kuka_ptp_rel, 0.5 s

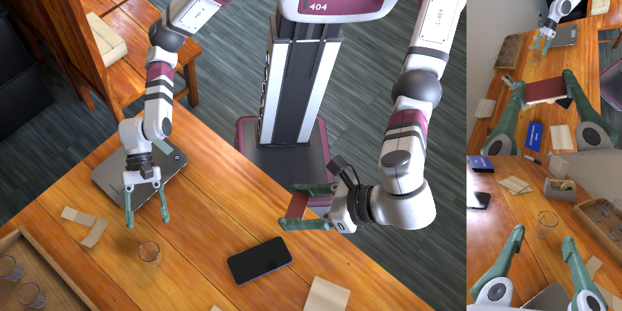R joints -10 37 91 59 -21 155, 457 -443 844, 88 10 -47, 12 -99 1, 67. L joints 70 -9 50 60 -97 104, 525 -133 1074, -23 -76 -61, -89 41 -17, 63. Torso joints 812. Camera 810 -270 1841, -46 3 -89, 5 100 1

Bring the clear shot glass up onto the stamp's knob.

R: PTP_REL {A1 1.03, A2 -3.12, A3 -2.79, A4 -5.44, A5 2.13, A6 3.81}
L: PTP_REL {A1 -0.39, A2 -0.21, A3 2.46, A4 1.19, A5 0.28, A6 12.72}
L: GRIP(53.8)
